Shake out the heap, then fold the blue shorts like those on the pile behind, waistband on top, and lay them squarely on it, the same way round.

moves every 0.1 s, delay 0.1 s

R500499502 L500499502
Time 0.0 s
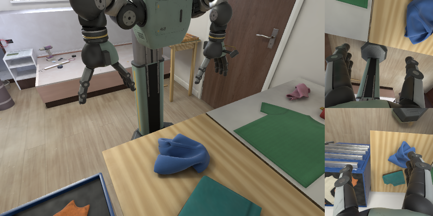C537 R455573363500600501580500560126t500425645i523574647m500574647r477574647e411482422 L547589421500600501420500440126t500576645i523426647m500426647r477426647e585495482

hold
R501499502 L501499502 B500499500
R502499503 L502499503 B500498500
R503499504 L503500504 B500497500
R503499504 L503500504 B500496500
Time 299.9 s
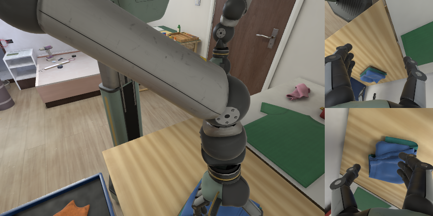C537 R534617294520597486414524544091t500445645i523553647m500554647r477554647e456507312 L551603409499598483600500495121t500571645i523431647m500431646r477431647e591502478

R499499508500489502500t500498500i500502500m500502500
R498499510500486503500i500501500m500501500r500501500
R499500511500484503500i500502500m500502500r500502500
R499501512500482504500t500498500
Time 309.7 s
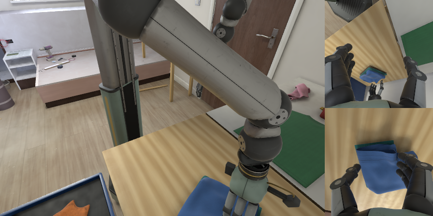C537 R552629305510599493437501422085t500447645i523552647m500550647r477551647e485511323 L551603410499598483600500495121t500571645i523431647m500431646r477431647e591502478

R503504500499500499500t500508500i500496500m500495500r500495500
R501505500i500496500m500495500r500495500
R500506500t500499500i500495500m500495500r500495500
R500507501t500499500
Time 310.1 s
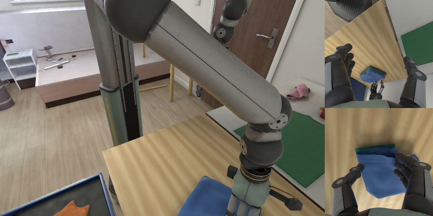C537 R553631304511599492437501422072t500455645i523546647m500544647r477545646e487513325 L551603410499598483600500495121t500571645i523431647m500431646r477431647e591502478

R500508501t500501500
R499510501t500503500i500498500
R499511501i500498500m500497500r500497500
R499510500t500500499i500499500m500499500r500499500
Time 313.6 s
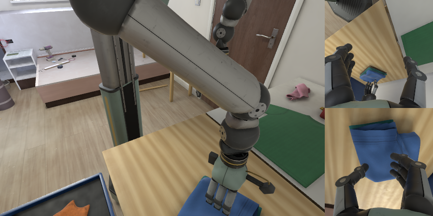C537 R539628314506600495437500422051t500466645i523535647m500535647r477535647e477509319 L551603410499598483600500495121t500571645i523431647m500431646r477431647e591502478

R480504516502500503500t500504501i500495500m500495500r500495500
R482505514502500503500i500495500m500495500r500495500
R485505511t500503500i500495500m500495500r500495500
R490503508501500501500t500502500m500495500
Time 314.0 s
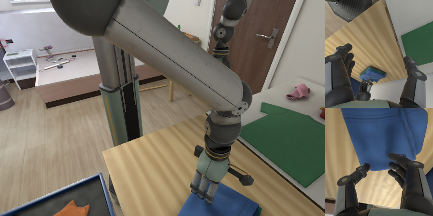C537 R530630321501600499437500422042t500470645i523530647m500531646r477530647e472509317 L551603410499598483600500495121t500571645i523431647m500431646r477431647e591502478

R495501505t500504499i500498500m500498500r500498500
Rt500508498i500497499m500497499r500497499
Rt500501500i500499500m500500501r500499500
Rt500498500m500499500
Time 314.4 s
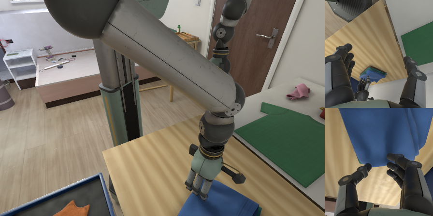C537 R528631323500600500437500422034t500474644i523526646m500527646r477526646e471510317 L551603410499598483600500495121t500571645i523431647m500431646r477431647e591502478

R499499501t500497501
R499501501m500499500
R498504501
R498507501
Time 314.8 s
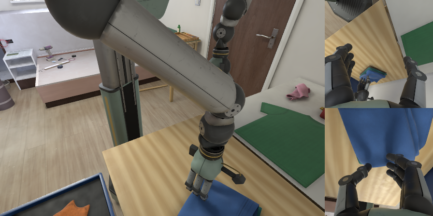C537 R527631323500600500437500422035t500473645i523526646m500526647r477526646e471510317 L551603410499598483600500495121t500571645i523431647m500431646r477431647e591502478

R498509501t500499500r500501500
R497510501
R497510500
R497510501
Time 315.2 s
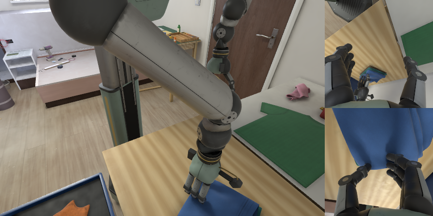C537 R527636323500600500437500422035t500473645i523526646m500526647r477526646e472512317 L551603410499598483600500495121t500571645i523431647m500431646r477431647e591502478

R498509501
R498507501
R498505501t500497500i500502500m500502500r500502500
R498504502t500496500i500503500m500504500
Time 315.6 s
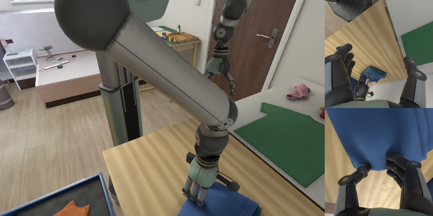C537 R526639323500600500437500422035t500473645i523526646m500525647r477526646e472515318 L551603410499598483600500495121t500571645i523431647m500431646r477431647e591502478

R497503502i500504500
Rt500496501m500504500
Ri500503501m500504501
Ri500503501m500504501
R498502502500500501500m500505501
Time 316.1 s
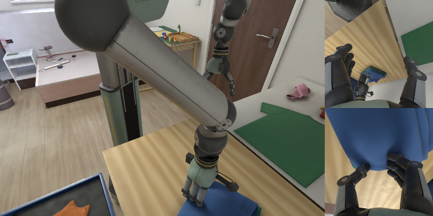C537 R526640323501600500437500422039t500470645i523528646m500527646r477528646e472515318 L551603410499598483600500495121t500571645i523431647m500431646r477431647e591502478

Rt500497501i500503501
hold
hold
Ri500503500
Rt500496501
Ri500503501m500505502
Ri500503501
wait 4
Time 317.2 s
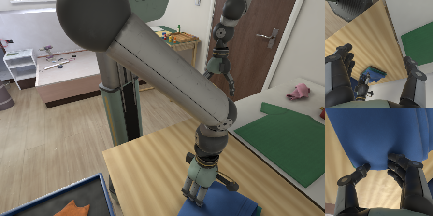C537 R526640323500600500437500422041t500470645i523529647m500529647r477528646e473515318 L551603410499598483600500495121t500571645i523431647m500431646r477431647e591502478

hold
hold
Rt500496501
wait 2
Ri500502501
Rt500495501i500503501r500501500
R498500501
R498497501t500494501m500506501
R498492501i500504500m500506500r500501500
R498488501r500501500
R499484501t500496500m500501499r500502500
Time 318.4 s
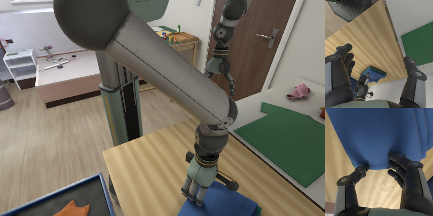C537 R525638323500600500437500422048t500467646i523531647m500533648r477529647e472514318 L551603409499598483600500495121t500571645i523431647m500431646r477431647e591502478

R499480501r500503500
R497478501500503499500t500499499i500501499r500504500
R495477501499508498500i500501500
R488475501499512497500t500497499i500505500m500504500r500506500
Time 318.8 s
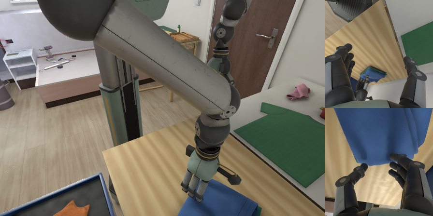C537 R525631323501600500436500423052t500463646i523533647m500534647r477532646e468509316 L551603410499598483600500495121t500571645i523431647m500431646r477431647e591502478

R481473501498513496500t500499500i500502500m500502500r500502500e473484491
R476472503498514496500t500496500i500504500m500504500r500505500
R474472504499515497500t500499500i500501500m500502500r500502500
R474476504499515497500t500496500i500505500m500505500r500505500
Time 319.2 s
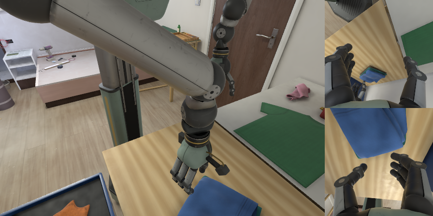C537 R518619323506600497422502437056t500462645i523536647m500536647r477536646e455503311 L551603409499598483600500495121t500571645i523431647m500431646r477431647e591502478

R476479504498514496500t500499500i500502500m500501500r500501500
R477482504498514496500t500496500i500504500m500504500r500504500
R479484505499514497500t500499500i500501500m500501500r500501500
R480486505499515497500t500495500i500504500m500504500r500504500
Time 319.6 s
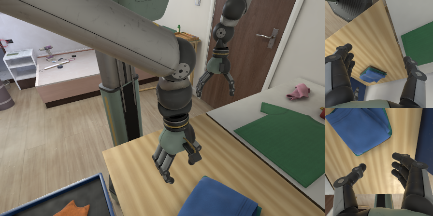C537 R507610324510599492411506456062t500459645i523539647m500539647r477539646e440499310 L551603409499598483600500495121t500571645i523431647m500431646r477431647e591502478

R480487505498515496500t500498500i500501500m500501500r500501500
R481489506498513497500t500496500i500504500m500504500r500504500
R483491506498512497500t500499500i500501500m500501500r500501500
R487494505499510498500t500496500i500504500m500504500r500504500
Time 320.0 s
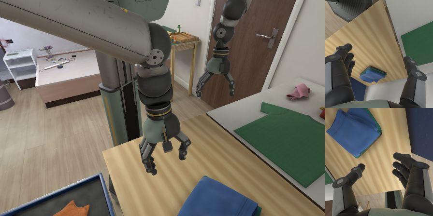C537 R499604326513598488403510476068t500456645i523542647m500542647r477542647e428498311 L551603409499598483600500495121t500571645i523431647m500431646r477431647e591502478

R491497504499507498500t500493500i500507500m500507500r500507500
R495498503t500490500i500510500m500510500r500510500
R498499502500501500500t500488500i500511500m500511500r500511500
Rt500490500i500509500m500509500r500509500
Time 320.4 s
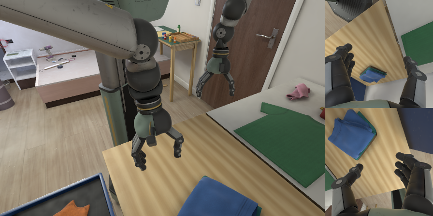C537 R495603327515598485402513487081t500450645i523549647m500549647r477549647e423498312 L551603409499598483600500495121t500571645i523431647m500431646r477431647e591502478

hold
hold
hold
hold
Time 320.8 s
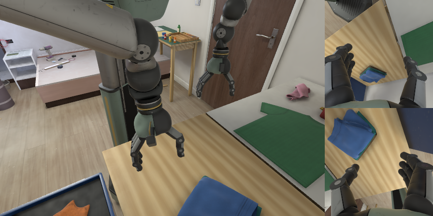C537 R495603327515598485402513487098t500442645i523557647m500557647r477557647e423498312 L551603409499598483600500495121t500571645i523431647m500431646r477431647e591502478

hold
hold
hold
hold
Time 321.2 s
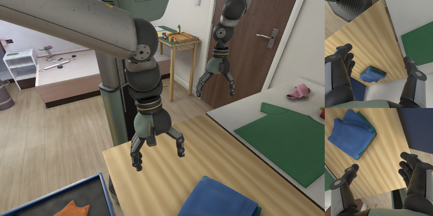C537 R495603327515598485402513487099t500441645i523558647m500558647r477558647e423498312 L551603409499598483600500495121t500571645i523431647m500431646r477431647e591502478

hold
hold
hold
